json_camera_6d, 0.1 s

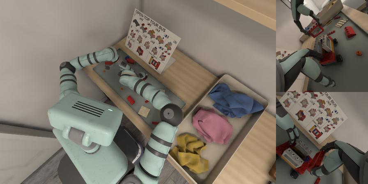R 19 -71 854, 4 39 92, 74 -63 23, 58, tips 13 4 104, 20 75 105, 6 75 105. L -80 -137 959, 5 39 92, -95 -26 16, 73, tips 13 4 104, 20 -82 105, 5 -83 105. Base. Camera 897, -4 -39 -92
{"right": {"position": [0.019, -0.071, 0.854], "rotation": [-0.671, -0.671, 0.314, 0.740, -0.632, 0.231], "gripper": 0.058, "thumb": [0.013, 0.004, 0.104], "index": [0.020, 0.075, 0.105], "middle": [0.006, 0.075, 0.105]}, "left": {"position": [-0.080, -0.137, 0.959], "rotation": [-0.302, 0.884, -0.358, -0.952, -0.259, 0.163], "gripper": 0.073, "thumb": [0.013, 0.004, 0.104], "index": [0.020, -0.082, 0.105], "middle": [0.005, -0.083, 0.105]}, "base": [0.000, 0.000, 0.000]}

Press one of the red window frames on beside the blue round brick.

{"right": {"position": [0.020, -0.063, 0.872], "rotation": [-0.677, -0.662, 0.321, 0.734, -0.636, 0.237], "gripper": 0.043, "thumb": [0.014, 0.023, 0.103], "index": [0.019, 0.064, 0.105], "middle": [0.006, 0.066, 0.104]}, "left": {"position": [-0.081, -0.137, 0.960], "rotation": [-0.301, 0.883, -0.359, -0.952, -0.261, 0.158], "gripper": 0.073, "thumb": [0.013, 0.004, 0.104], "index": [0.020, -0.082, 0.105], "middle": [0.005, -0.083, 0.105]}, "base": [0.000, 0.000, 0.000]}
